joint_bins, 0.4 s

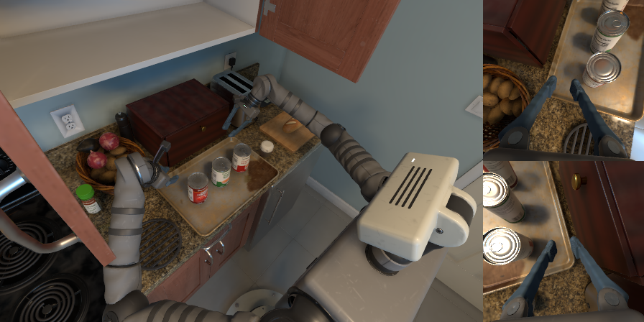R joints 75 34 -55 65 -122 102 -97, 706 -201 1030, 19 49 -85, 98 -4 20, 31. L joints 59 35 -38 95 -137 104 -71, 634 140 1045, 31 -52 -79, -95 -22 -22, 31. Camera 112 377 1768, 43 -51 -75, -66 -74 12

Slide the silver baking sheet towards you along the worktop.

128 112 126 101 127 118 118 58 143 98 111 71 119 116 109 57
